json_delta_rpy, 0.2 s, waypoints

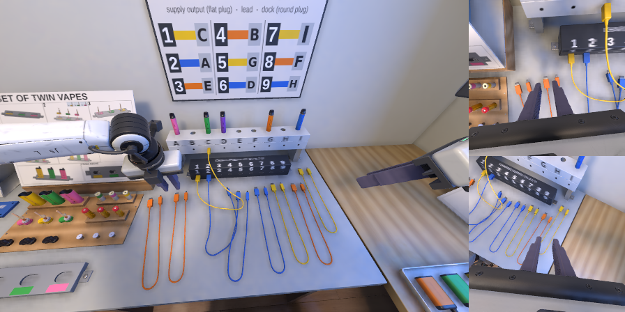R 359 -326 221, 44 16 -88, 34 -94 0, 26. L 477 181 82, 26 3 -97, 11 -99 0, 26. Base. Head -4 42. Camera 153 -5 498, 74 -5 -67, -6 -100 0

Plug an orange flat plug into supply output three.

{"right": {"position": {"x": 0.1, "y": -0.1, "z": -0.1}, "rotation": {"roll": -0.1, "pitch": 0.0, "yaw": 0.0}}, "left": {"position": {"x": -1.8, "y": 3.2, "z": -1.9}, "rotation": {"roll": 0.2, "pitch": 0.2, "yaw": 0.0}}, "base": {"forward": -0.1, "left": 0.0, "turn_left": 0.0}}
